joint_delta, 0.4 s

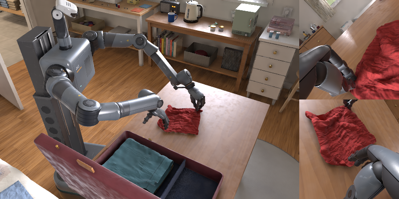R joints 75 57 -84 93 -100 54 -144, 534 -71 79, -29 -3 -96, 89 35 -28, 96, tips 17 -13 122, 29 106 123, 6 107 125, -18 107 121. L joints 84 37 -133 56 56 17 64, 763 164 26, 17 -12 -98, -78 59 -21, 0, tips 15 -40 124, 24 -51 125, 6 -47 124, -13 -47 121. Torso joints 608. Base. Camera 727 -1081 1054, -17 77 -62, 98 20 -2

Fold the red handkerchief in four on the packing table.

R532394495444465531558500t500501500i500499500m500500500r500500500 L500502501502500500499500t505481492i499514494m500505497r500500500 B500500500
